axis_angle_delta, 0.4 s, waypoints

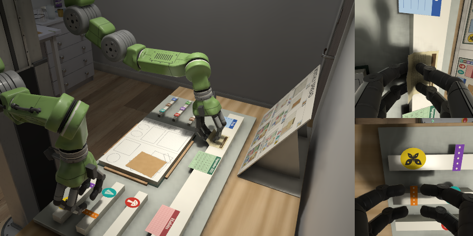R 452 -283 71, 0 0 -100, -2 100 0, 20, tips 19 -19 131, 18 17 131, -18 17 131, -18 -17 131. L 632 174 49, 32 0 -95, 95 0 32, 5, tips 18 10 147, 18 -11 147, -18 -11 147, -18 11 147. Base. Camera 868 -663 657, -35 77 -53, 90 43 5

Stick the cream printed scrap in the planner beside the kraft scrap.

right gripper: 1.6; thumb: 0.0 0.2 0.0; index: 0.0 0.0 0.0; middle: 0.0 0.0 0.0; ring: 0.0 0.0 0.0
left position: 0.1 0.0 0.3; rotation: 0.01 1.00 0.00 10.7; gripper: 0.0; thumb: 0.0 -0.5 -0.1; index: 0.0 0.6 0.0; middle: 0.0 0.6 0.0; ring: 0.0 -0.6 -0.1
base: 0.0 0.0 0.0
